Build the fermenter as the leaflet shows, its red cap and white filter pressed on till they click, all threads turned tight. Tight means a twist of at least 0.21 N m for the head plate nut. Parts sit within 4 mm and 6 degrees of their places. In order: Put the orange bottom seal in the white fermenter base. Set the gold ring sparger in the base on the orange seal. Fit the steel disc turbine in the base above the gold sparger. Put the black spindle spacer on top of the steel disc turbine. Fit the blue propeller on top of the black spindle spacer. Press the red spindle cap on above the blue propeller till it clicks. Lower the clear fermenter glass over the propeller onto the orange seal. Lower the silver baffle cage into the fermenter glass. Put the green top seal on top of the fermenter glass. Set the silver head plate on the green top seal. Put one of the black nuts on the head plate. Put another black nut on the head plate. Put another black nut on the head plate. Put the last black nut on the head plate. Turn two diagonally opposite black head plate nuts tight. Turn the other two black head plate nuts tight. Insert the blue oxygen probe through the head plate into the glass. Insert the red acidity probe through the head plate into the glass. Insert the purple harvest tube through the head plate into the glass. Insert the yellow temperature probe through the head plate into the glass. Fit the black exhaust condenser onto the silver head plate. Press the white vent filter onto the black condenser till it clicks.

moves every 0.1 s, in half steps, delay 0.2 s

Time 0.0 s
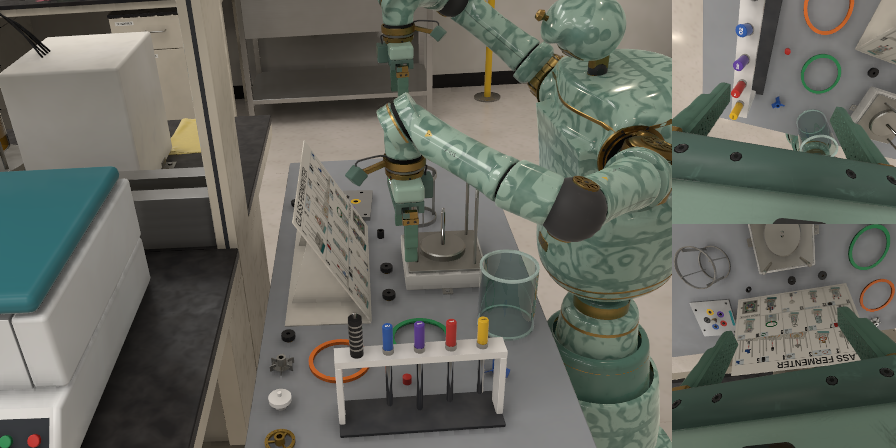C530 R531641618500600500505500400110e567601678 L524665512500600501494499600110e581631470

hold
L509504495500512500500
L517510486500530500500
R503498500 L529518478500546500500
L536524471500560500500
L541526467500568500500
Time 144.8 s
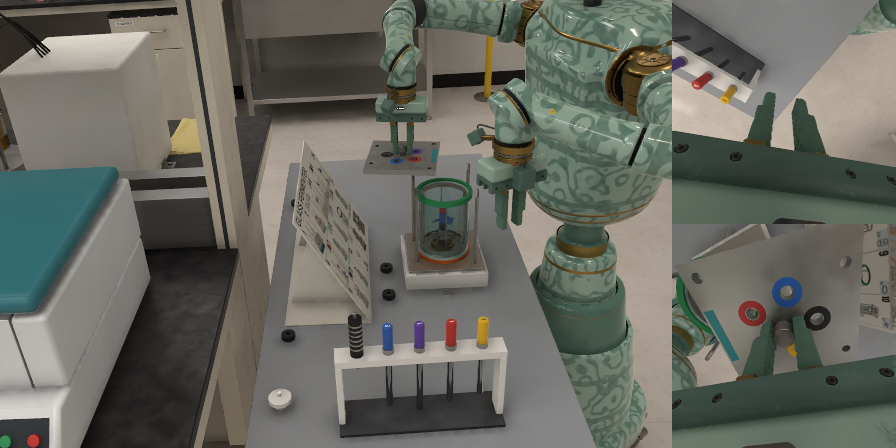C530 R536677618500600500400500507021e543613690 L570666521500600500592500538020e636626494

R509514486
hold
hold
hold
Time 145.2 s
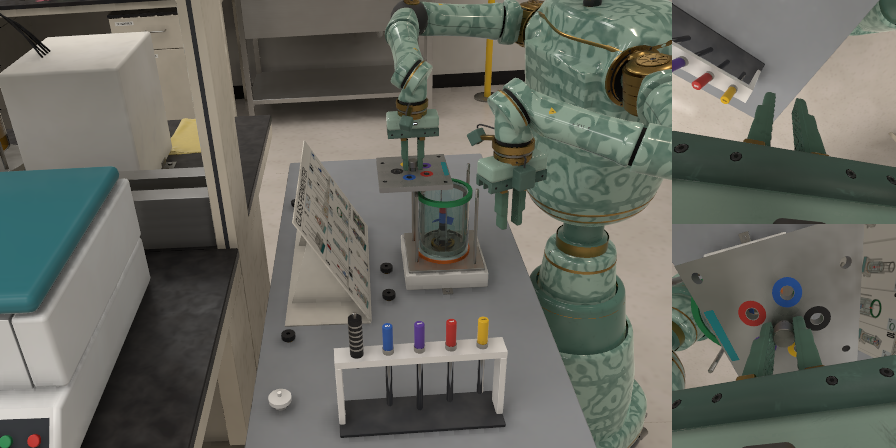C530 R537681615500600500400500502021e543615686 L570666522500600500592500538020e636626494

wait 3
R523494501
R544496500
R558496500
R564496501
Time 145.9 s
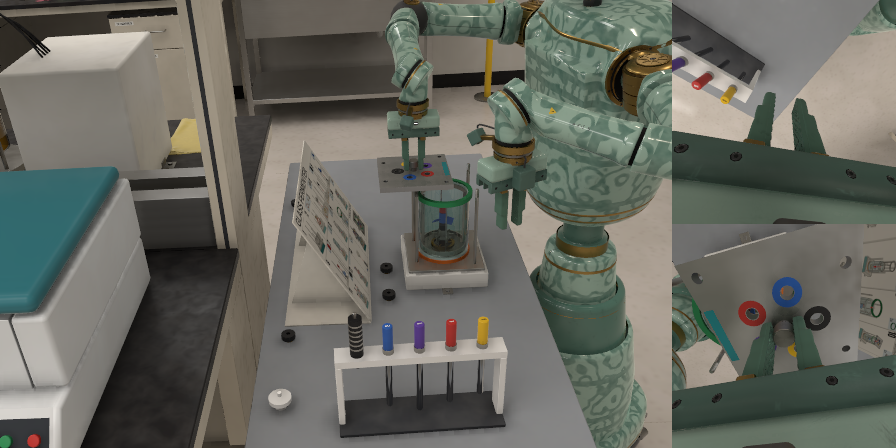C530 R540681615500600500400500503021e543615686 L570666522501600500592500538020e636626494

R558496500
R547496500
R525498501
R508500500
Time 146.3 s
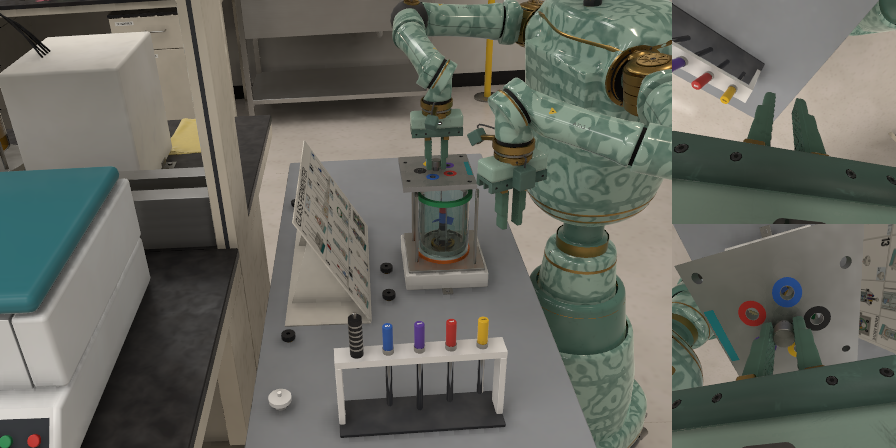C530 R553681615500600500400500503021e543615685 L570666522500600500592500538020e636626494

R500502500
R500504500
R503506500
R503508500
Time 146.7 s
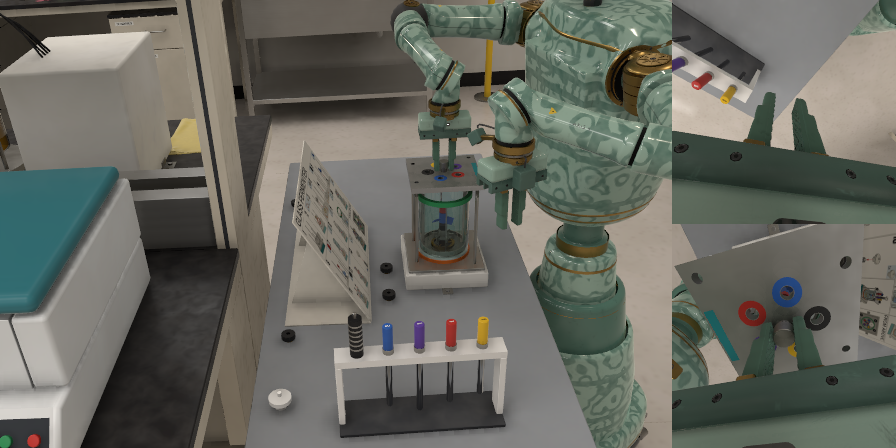C530 R554683615500600500400500502021e543616685 L570666522500600500592500538020e636626494

hold
R501496501
hold
R501494501
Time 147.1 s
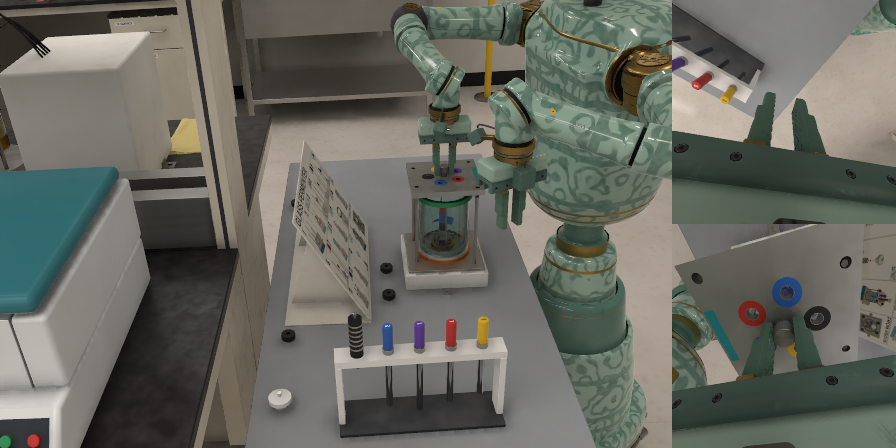C530 R554685615500600500400500502021e543618684 L570666522500600500592500538020e636626494

hold
R501502501
R501510501
R501512501
R500512500
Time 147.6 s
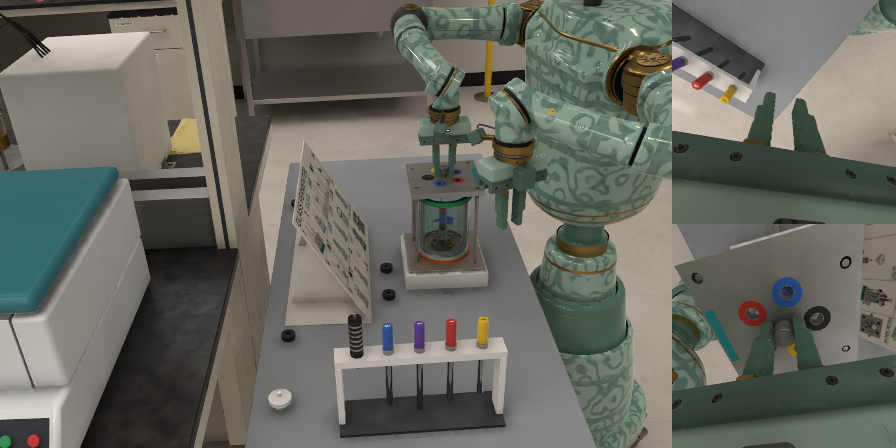C530 R554687615500600500400500502021e543619684 L570666522500600500592500538020e636626494

R501512499
R503512500
R501506501
R501498501
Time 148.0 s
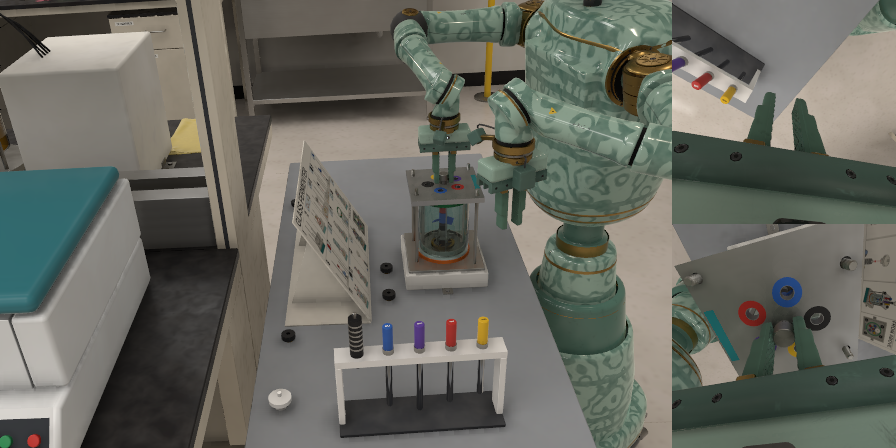C530 R554691615500600500400500502021e543621684 L570666521500600500592500538020e636626494

hold
hold
R501502501499500501521
hold
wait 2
